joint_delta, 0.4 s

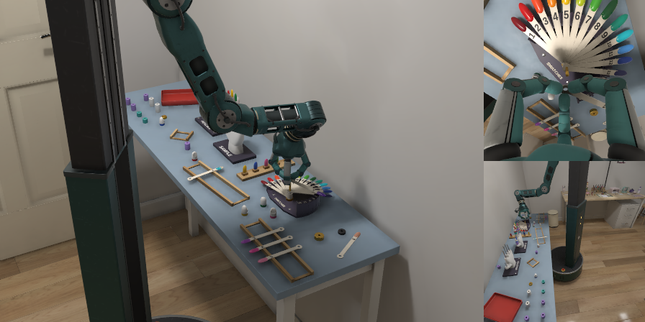R joints -29 15 70 35 -105 62, 353 218 862, 1 0 -100, 86 -51 0, 11, tips 0 -12 136, 13 8 137, -13 7 137. Torso joints 837. Base. Camera 444 -1397 1870, -12 85 -50, 99 14 -1

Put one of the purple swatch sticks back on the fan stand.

R474556407459473393497t500500499i498499498m502499499 B500500500
